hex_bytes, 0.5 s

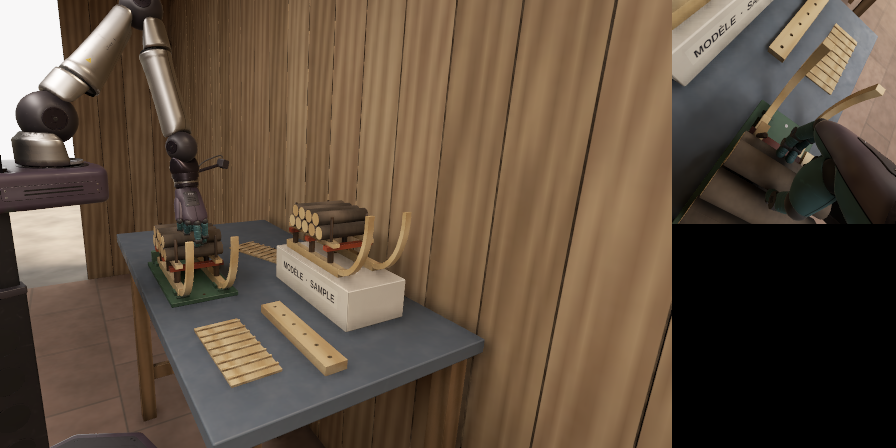R -364 317 1066, -22 88 43, 49 48 -73, 41, tips 15 18 125, 23 73 125, 6 74 125, -10 43 56, -22 42 51. Base. Camera 465, 1 24 97, 100 -4 0

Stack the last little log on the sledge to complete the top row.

8AE70867870476C8468257FF81280A8008008008008008008017DE8477F97F1857800800800
